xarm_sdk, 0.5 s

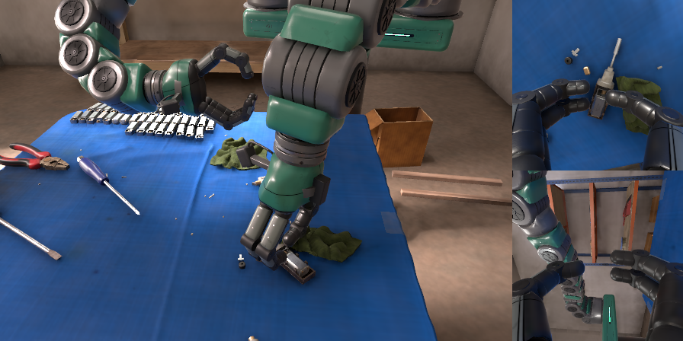R 686 -50 862, -13 99 7, 2 8 -100, 28, tips 0 -23 129, 12 22 131, -12 22 131. L 877 53 719, 10 -10 -99, -93 34 -13, 17, tips 0 18 129, 12 -16 130, -12 -16 130. Camera 1211 144 1088, -77 -29 -57, -33 94 -2
right.set_servo_cartesian([685.6, -49.7, 862.3, -85.8, -1.6, 7.6])
right.set_gripper_position(191)
right.move_thumb(0.0, -23.4, 129.5)
right.move_index(11.5, 22.0, 130.7)
right.move_middle(-11.5, 22.0, 130.7)
left.set_servo_cartesian([876.9, 52.6, 718.7, -172.5, -3.2, -110.6])
left.set_gripper_position(114)
left.move_thumb(0.0, 17.6, 129.3)
left.move_index(11.5, -16.4, 130.5)
left.move_middle(-11.5, -16.4, 130.4)

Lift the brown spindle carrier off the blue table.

right.set_servo_cartesian([685.8, -49.2, 862.4, -85.8, -1.6, 7.6])
right.set_gripper_position(190)
right.move_thumb(0.0, -23.3, 129.4)
right.move_index(11.5, 22.7, 130.6)
right.move_middle(-11.5, 22.7, 130.6)
left.set_servo_cartesian([874.5, 63.2, 715.4, -173.8, -3.1, -111.7])
left.move_thumb(0.0, 17.9, 129.2)
left.move_index(11.5, -16.2, 130.4)
left.move_middle(-11.5, -16.2, 130.4)
